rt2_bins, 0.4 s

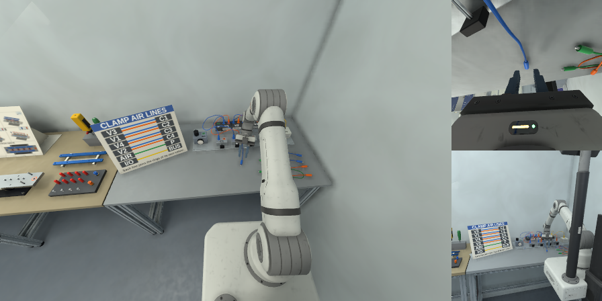R 563 22 50, -57 15 -81, -25 -97 0, 29. Base. Camera 1 147 755, 65 -3 -76, -4 -100 0

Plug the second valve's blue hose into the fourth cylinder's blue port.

0 117 131 112 133 148 128 189 128 128 128
